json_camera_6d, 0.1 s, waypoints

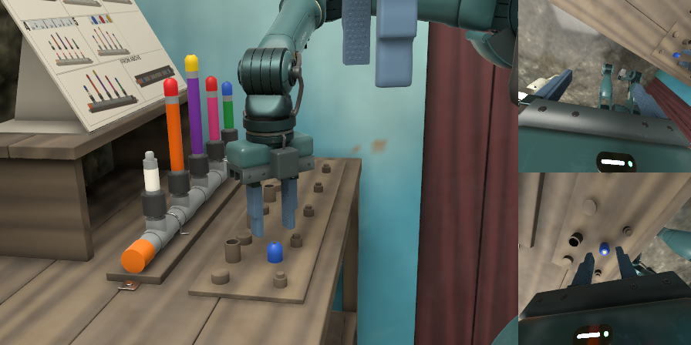R 19 70 800, 4 95 30, 87 -18 47, 40. L 79 -80 400, 4 96 29, -2 -29 96, 110. Base. Camera 365, -4 -96 -29
{"right": {"position": [0.019, 0.070, 0.800], "rotation": [-0.498, -0.236, 0.834, 0.866, -0.181, 0.466], "gripper": 0.040}, "left": {"position": [0.079, -0.080, 0.400], "rotation": [-0.999, 0.041, -0.011, -0.022, -0.292, 0.956], "gripper": 0.110}, "base": [0.000, 0.000, 0.000]}

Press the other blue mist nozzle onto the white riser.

{"right": {"position": [0.021, 0.079, 0.798], "rotation": [-0.498, -0.239, 0.834, 0.866, -0.179, 0.466], "gripper": 0.040}, "left": {"position": [0.078, -0.081, 0.401], "rotation": [-0.999, 0.042, -0.011, -0.022, -0.293, 0.956], "gripper": 0.110}, "base": [0.000, 0.000, 0.000]}
